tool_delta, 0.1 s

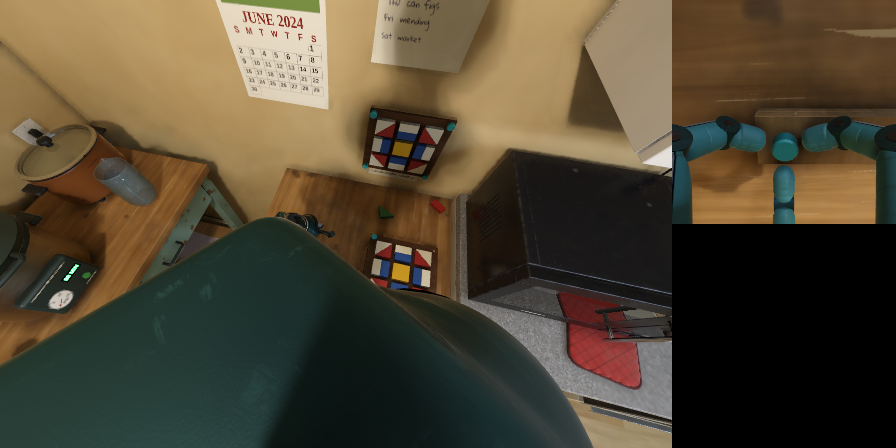R -104 824 353, 0 100 0, -71 0 -71, 34, tips 0 -25 136, 22 13 136, -22 13 137. Base. Head 54 62. Camera 846, 0 89 46, 100 0 0

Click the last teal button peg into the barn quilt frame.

R500500500500500500498t500503500i497499500m503499500 B500500500
